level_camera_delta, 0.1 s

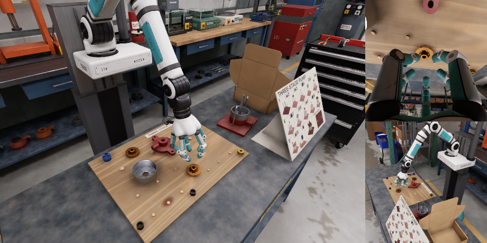R 40 519 523, 23 95 -23, 97 -24 -3, 53, tips 0 -34 146, 32 -10 146, 20 27 146, -20 28 147, -33 -11 146. Base. Camera 609, 1 59 81, 100 -1 0

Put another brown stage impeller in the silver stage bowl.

R498500498501500501501t500500500i501500500m500500500r499500500l500500500 B500500500
